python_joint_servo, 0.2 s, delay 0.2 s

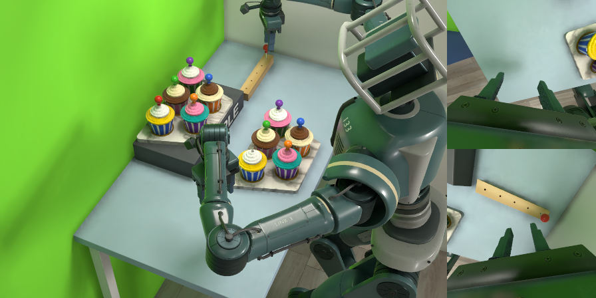R joints 95 59 -95 65 93 -90 -31, 525 -476 143, 0 1 -100, 59 -81 -1, 37. L joints 93 55 -86 119 94 -95 33, 393 215 166, 0 1 -100, -51 -86 0, 71. Torso joints 363. Base. Camera -69 1121 1381, 30 -63 -72, -91 -42 -2
right.servo_j([1.654, 1.034, -1.664, 1.127, 1.630, -1.573, -0.539])
right.gripper.move(0.037)
left.servo_j([1.620, 0.967, -1.505, 2.072, 1.646, -1.656, 0.574])
left.gripper.move(0.071)
torso.move(0.363)
base.move(0.000, 0.000, 0.000)

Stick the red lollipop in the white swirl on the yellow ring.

right.servo_j([1.583, 0.867, -1.642, 0.680, 1.631, -1.544, -0.833])
